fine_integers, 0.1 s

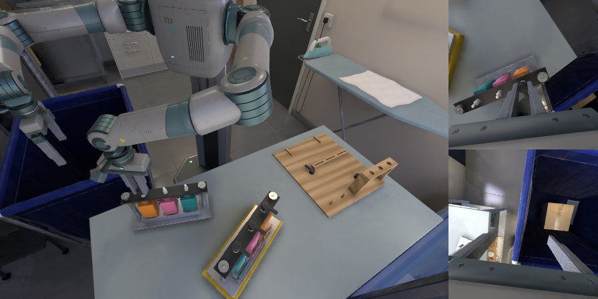R 565 -341 229, 0 0 -100, -70 -71 0, 128. L 610 13 195, 0 0 -100, 23 -97 0, 22. Base. Camera 865 381 789, -64 -20 -74, -30 95 1
56472,-34146,22930,29037,-11963,-15,12800,60973,1282,19502,31200,3670,14,2222,0,0,0

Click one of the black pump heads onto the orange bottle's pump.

56508,-34129,22903,29023,-11957,-13,12800,60950,1207,19159,31251,3306,-1,1239,8,-3,2
